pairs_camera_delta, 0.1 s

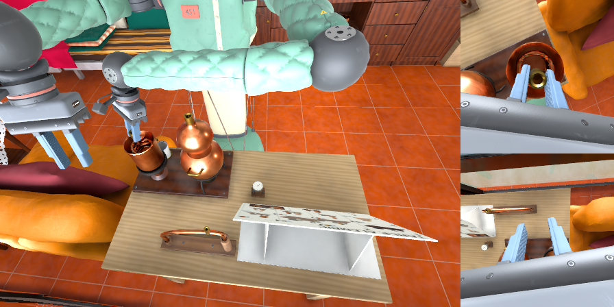R -295 13 414, 9 83 56, -100 9 3, 34. L -307 -59 698, -14 74 65, -72 -53 45, 24. Camera 762, -8 -58 -81

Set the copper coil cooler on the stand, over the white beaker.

R: position x=+0 y=+0 z=+0 rotation rx=+0.0 ry=+0.0 rz=+0.0 | L: position x=+0 y=+3 z=+4 rotation rx=+0.3 ry=+0.0 rz=-0.3 grip=-10
